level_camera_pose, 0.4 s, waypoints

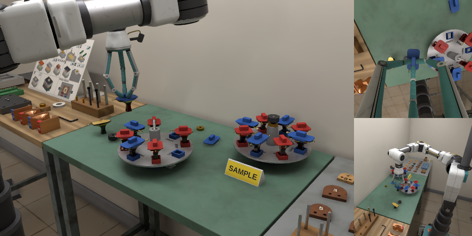R -179 332 1076, 4 100 -1, 9 -1 -100, 9, tips 0 -10 199, 9 7 199, -9 6 198. Base. Camera 496, -1 36 93, 100 3 0
R455583519504600499509499400009t500500500i500500500m500500500 B500500500

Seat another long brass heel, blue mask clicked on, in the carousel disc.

R480579504504600499525498403000t500510496i489489495m510494496
